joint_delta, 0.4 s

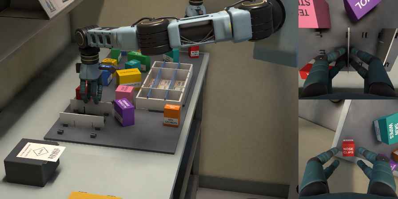R joints 82 52 -90 75 -93 82 160, 552 -340 114, 1 0 -100, 72 69 1, 44, tips 19 -30 131, 19 30 131, -19 31 131, -19 -31 131. L joints 79 40 -93 57 -91 77 129, 585 326 70, -1 0 -100, -36 93 0, 12, tips 19 14 131, 19 -14 131, -19 -14 131, -19 14 131. Torso joints 677. Base. Camera -385 1480 810, 48 -75 -45, -84 -54 0

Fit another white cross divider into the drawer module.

R500500500500500500500501t500499500i500500500m500501500r500499499 L489493498488498488496500t500500500i500500500m500500501r500500500 B500500500
